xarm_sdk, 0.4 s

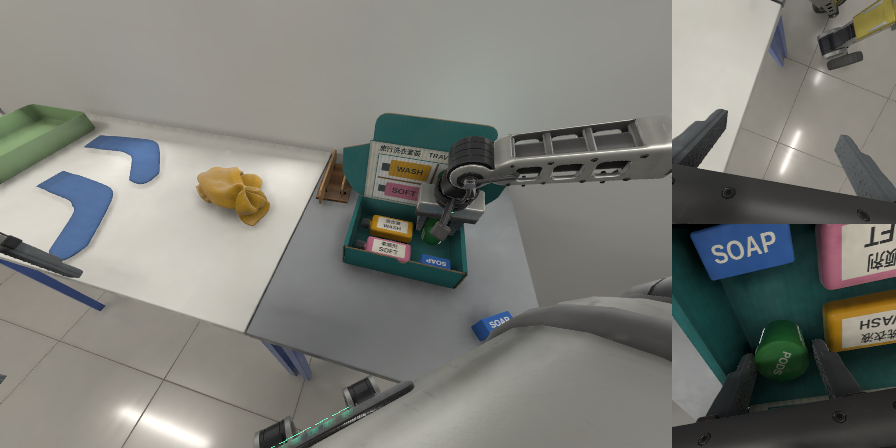R 343 -368 848, 15 -18 -97, 61 79 -5, 57. L 340 267 981, 0 -21 -98, -87 49 -10, 110. Base. Head -23 50. Camera 111 -29 1274, 59 -25 -77, -38 -92 0
right.set_servo_cartesian([342.6, -368.4, 848.0, -177.0, 12.9, 142.9])
right.set_gripper_position(440)
left.set_servo_cartesian([339.5, 266.6, 981.3, -174.1, -10.6, -120.6])
left.set_gripper_position(850)
base.move(0.0, 0.0, 0.0)
head.move(-22.6, 50.4)

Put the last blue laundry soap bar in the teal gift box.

right.set_servo_cartesian([336.9, -361.8, 885.5, -177.0, 12.9, 142.9])
